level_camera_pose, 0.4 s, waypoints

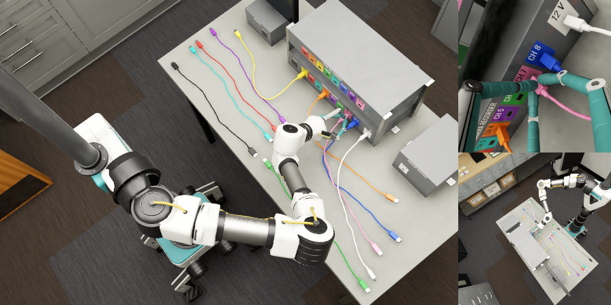R 184 1375 657, 66 58 48, -46 82 -35, 4, tips 0 -2 194, 11 4 198, -11 4 198. Base. Camera 1428, -14 92 37, 99 15 0
R546844414566558548454582465004t500500500i500500500m500500500 B500500500

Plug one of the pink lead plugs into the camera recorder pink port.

R545844414567557548455582466028t500481506i506507502m494506502
